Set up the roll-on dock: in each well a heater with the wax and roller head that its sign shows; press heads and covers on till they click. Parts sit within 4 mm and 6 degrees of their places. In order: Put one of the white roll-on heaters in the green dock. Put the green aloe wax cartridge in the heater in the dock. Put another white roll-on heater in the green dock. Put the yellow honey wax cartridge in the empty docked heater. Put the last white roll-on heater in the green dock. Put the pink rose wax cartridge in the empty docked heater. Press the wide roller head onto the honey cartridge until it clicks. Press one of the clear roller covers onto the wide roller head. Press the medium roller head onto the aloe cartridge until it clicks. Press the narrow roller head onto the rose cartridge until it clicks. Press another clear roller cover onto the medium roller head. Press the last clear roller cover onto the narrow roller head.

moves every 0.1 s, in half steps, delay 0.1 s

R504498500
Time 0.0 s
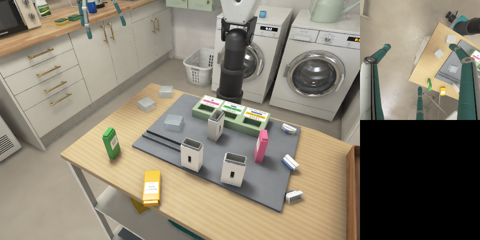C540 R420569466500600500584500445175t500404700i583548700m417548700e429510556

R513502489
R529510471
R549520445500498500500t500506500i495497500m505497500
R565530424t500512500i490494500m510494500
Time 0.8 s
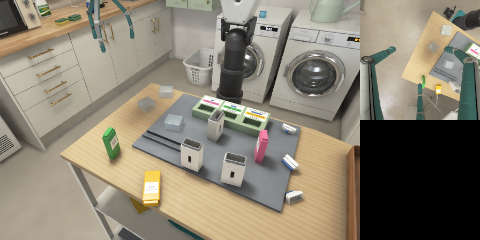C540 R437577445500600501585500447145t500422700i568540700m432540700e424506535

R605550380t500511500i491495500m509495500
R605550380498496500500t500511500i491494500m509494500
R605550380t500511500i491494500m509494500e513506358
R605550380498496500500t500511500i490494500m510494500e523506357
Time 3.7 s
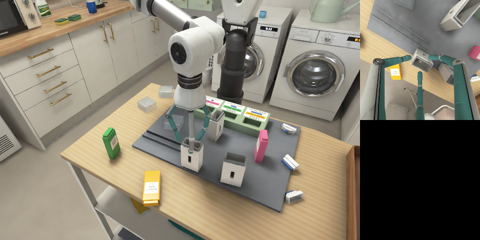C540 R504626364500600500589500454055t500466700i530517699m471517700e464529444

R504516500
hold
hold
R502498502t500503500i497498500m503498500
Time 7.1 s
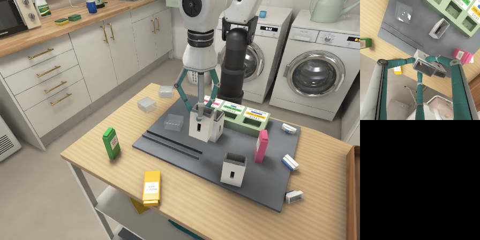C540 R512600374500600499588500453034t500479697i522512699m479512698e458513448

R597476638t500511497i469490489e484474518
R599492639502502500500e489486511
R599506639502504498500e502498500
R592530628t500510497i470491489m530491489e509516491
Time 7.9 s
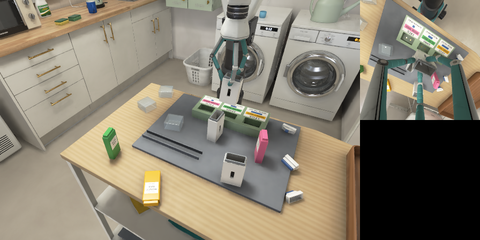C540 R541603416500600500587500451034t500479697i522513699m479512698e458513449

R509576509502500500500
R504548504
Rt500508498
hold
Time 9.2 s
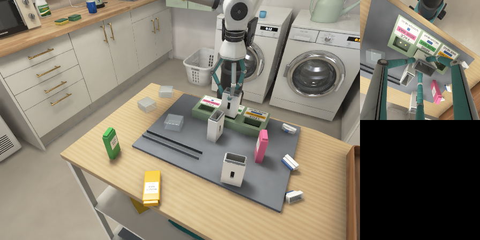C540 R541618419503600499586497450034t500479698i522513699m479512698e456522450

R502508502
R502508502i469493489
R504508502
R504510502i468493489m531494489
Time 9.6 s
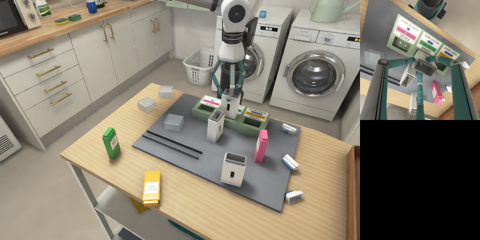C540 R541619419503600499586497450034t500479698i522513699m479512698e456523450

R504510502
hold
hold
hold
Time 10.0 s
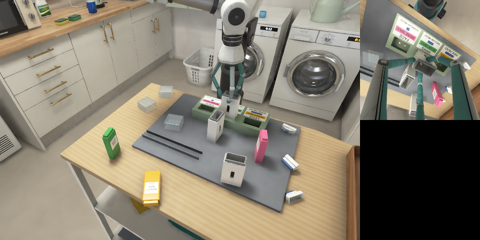C540 R541621419503600499586497450034t500479698i522513699m479513698e456524450

hold
R502510500
R502522500t500505499
R502526500
R504522500t500504499i477492492m523493492
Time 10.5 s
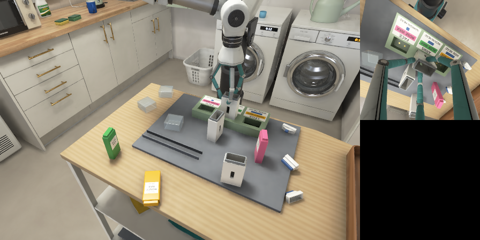C540 R541623419503600499586497450034t500479698i522513699m479513698e456526450

Rt500502500i492498498m508498498
Rt500499500i500501500m500501500
Ri501501500m499501500
Rt500498500i501502500m499502500
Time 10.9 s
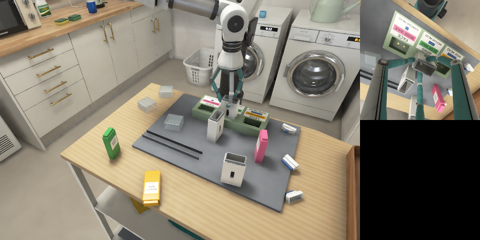C540 R541626419503600499586496450038t500477698i524513699m477513699e456528450

Rt500498500i501502500m498502500
Rt500493500i504504500m495503500
Rt500492500i505503500m495503500
Rt500493501
Ri501500501m498501501
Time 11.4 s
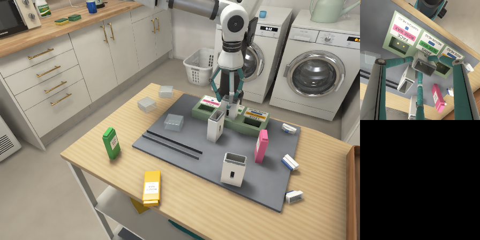C540 R541626419503600499586496450049t500471698i528517699m473516699e456528450

hold
Ri499499500
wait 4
R498476500500502500500
R490452497500504500500t500503500i498499500m503498500
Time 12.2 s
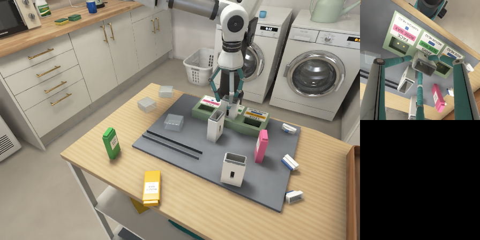C540 R541626419503600499586496450053t500467699i528516699m471517700e456527451

R465438487500512500500t500505500i496498500m505497500
R436442478500522500500t500505500
R400460465502536500500t500501500i499500500m501499500e441460558
R376476457502544502500t500506498i492495498m508495497
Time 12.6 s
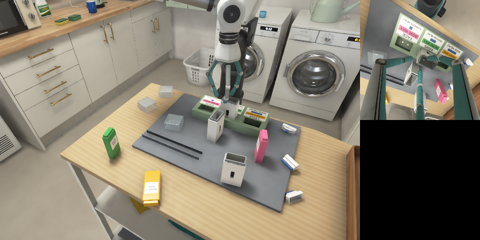C540 R534617416503600498582496443044t500472699i525515699m476514700e450521456

R361488451502550502500t500502500i498499500m502499500
R357492451502554502500t500505499i494496499m507496499
R355494449502556502500t500498501i502501501m497502501
R355492449502556502500
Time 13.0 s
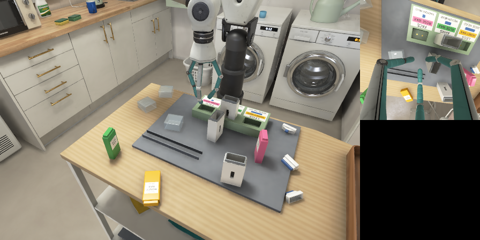C540 R511615408503600499562497422034t500476699i520512699m481511699e440518468

R357492449502556502500m496502501e468494549
R357492449500556502500e474492543
R357494449500556504500e481490530
R355494449500556504500
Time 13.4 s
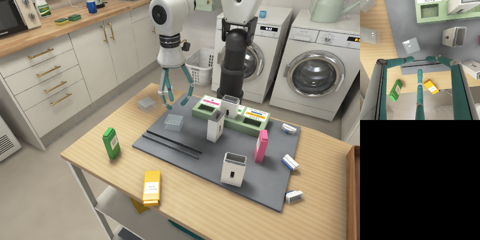C540 R486614400502600499534499406040t500474699i522513699m477513700e436517475

R355492449500556502500
R355492449500556502500
R361492451500552502500
R371494454500548504500e507506487
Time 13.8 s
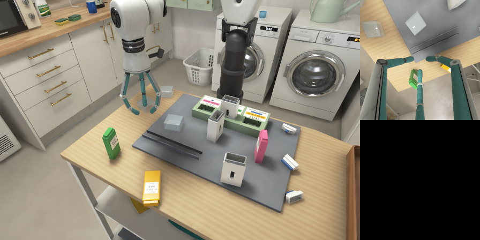C540 R461613391501600500502500400040t500474699i522513699m477513700e435518477

R388498460500540504500e510502483
R405506467500534502500
R432520476500524502500
R456532484500516502500
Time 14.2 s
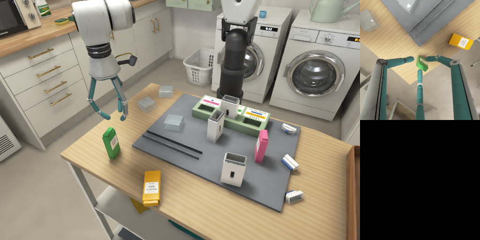C540 R444613385501600500481500402040t500474699i522513699m477513700e436518474

R481528494
hold
R500502500
hold
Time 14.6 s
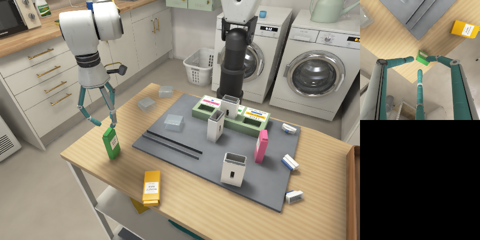C540 R438618383500600500474500403040t500474699i522513699m477513700e437521472

hold
hold
R504518502
R504538502
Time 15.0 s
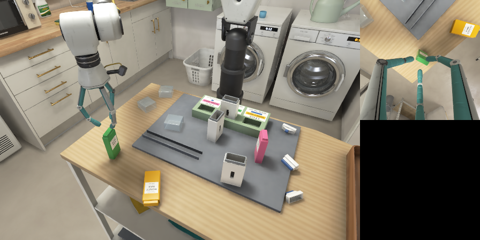C540 R438618383500600500474500403040t500474699i522513699m477513700e437521472

R502552500
R502550498498500500500
R502540500
R502528502
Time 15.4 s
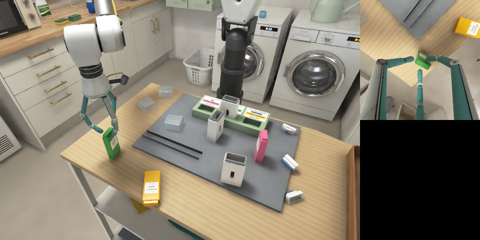C540 R437627382500600500474500403040t500474699i522513699m477513700e439526471

hold
R504506500
R502500500
Rt500502500i498499500m503498500
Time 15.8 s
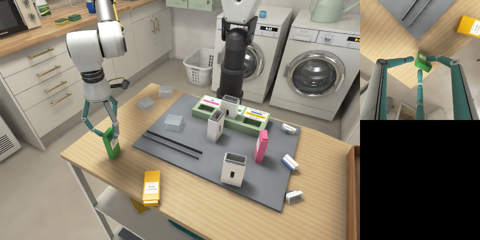C540 R437629382500600500474500403040t500474699i522513699m477513700e439528471

Rt500508500i493496500m508496500
Rt500501500i499499500m502499499
Rt500506498i492495497m509495497
Rt500502500i499499500m502499500
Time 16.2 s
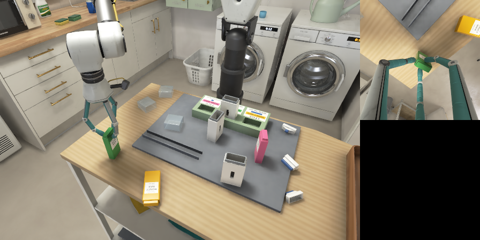C540 R437629382500600500474500403029t500478699i518510699m482510699e439528471

Ri497499501m502498501
Rt500501500i497499500m502499500
Rt500509497i486492495m513492495
Rt500512495i482490492m518490492
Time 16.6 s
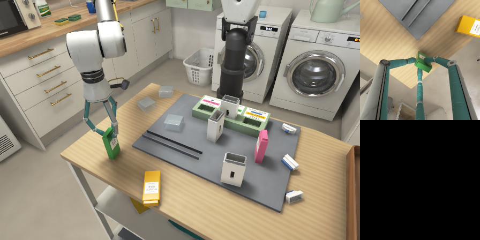C540 R437629382500600500474500403023t500481698i516509699m485508699e439528471

Rm517491493
Rt500513496i481490493m519491493
Ri480490493
Rt500513497m520491493
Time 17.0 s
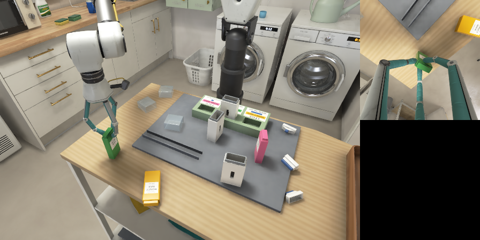C540 R437629382500600500474500403020t500483697i515508698m486508698e439528471

Ri479490492m521490493
Rt500513496i478489491m521490492
Ri477489491m522490492
Rt500514495m523489491
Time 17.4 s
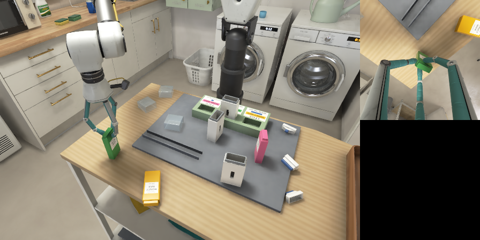C540 R437629382500600500474500403020t500484698i515508698m486508699e439528471

R506484503i476489490
R511462505500498500500t500514495i475489490m524489490e493474509
R529442511500492500500t500514495i474488489
R558432521500482500500t500515495m525488490
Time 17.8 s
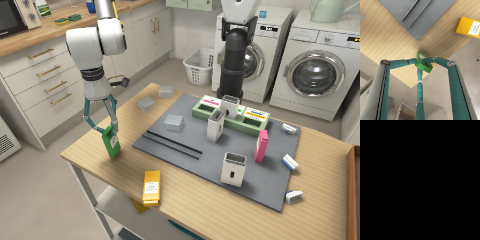C540 R438625383500600499475499403020t500485697i515508698m486508699e438524472

R591432532500470500500t500516495i472487488m527487489
R618438541500460500500
R637446548500452500500
R647450551500448500500e493470511
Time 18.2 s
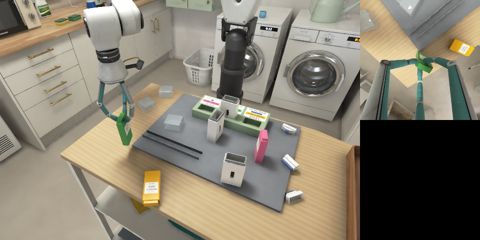C540 R453616388500600499492499400019t500485697i515508698m486508699e435520475

R649454550502446500500e502470498
R649452550502446500500t500515495i471487487m528488488e505470491
R649454550502444500500e510474483
R649454552502444498500e514474479
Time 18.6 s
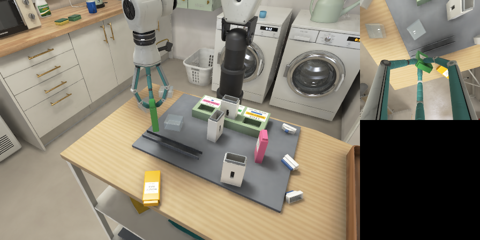C540 R480607397499600499526499404019t500485697i515508698m486508699e436513475

R647454553502444498500e519476470
R647452553502444500500e528474459
R647452553502444500500e534476453
R649454552502446500500m528489488e541474446
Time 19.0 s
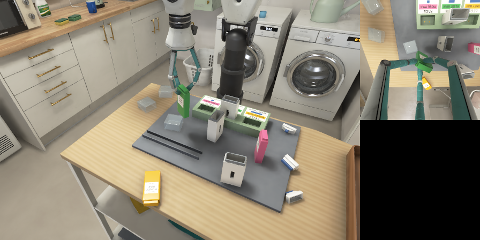C540 R501601405500600499553500415019t500485697i515508698m486508699e438510471

R645454551502448498500e547476443
R639456547500450498500e551476443
R629462544500454498500e553478445
R614470540500460500500i470488487m529489488
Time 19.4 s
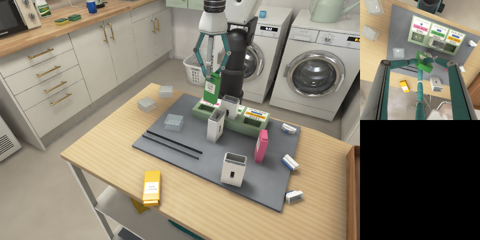C540 R527593414500600499578500437019t500485697i515508698m486509699e449504458

R593486534502470500500
R568508524502478500500
R544518516
R523514508500494498500
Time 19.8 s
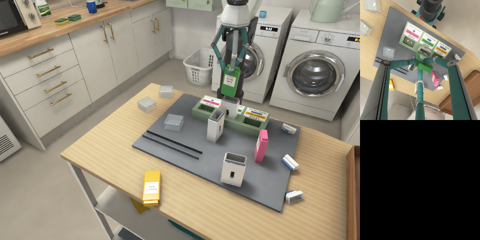C540 R540593418500600500586500449019t500486697i515509698m486509699e456504451

hold
R504500502
Rt500514495i469488486m529490488
hold
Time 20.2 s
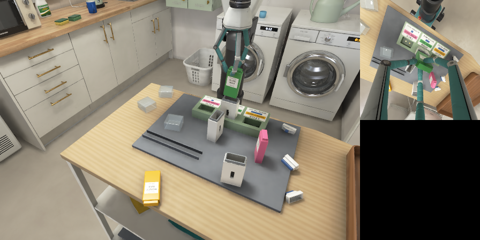C540 R541594419501600500587499450019t500486697i515509698m486509699e457505450

hold
R500502502498500496500t500513496i470489487
R498506504493500493500
R497508506493500493500
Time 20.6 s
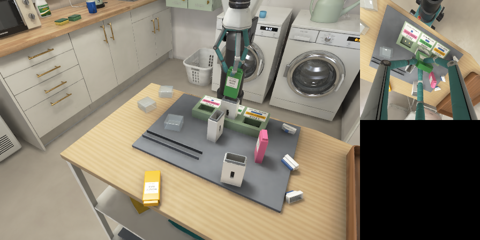C540 R541594419502600499587497450019t500486697i515509698m486509699e455506452

R499510508493500493500
R501508506
R502508502
R502506500
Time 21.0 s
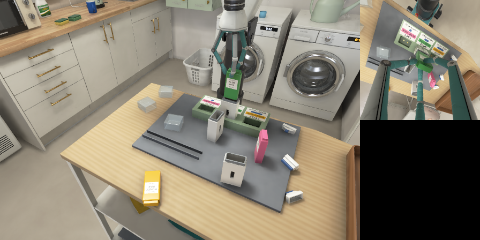C540 R541596419506600496586493450019t500486697i515509698m486509699e452508454

R504508500
R504510500t500512496i469489486m529491488
R504512500
hold
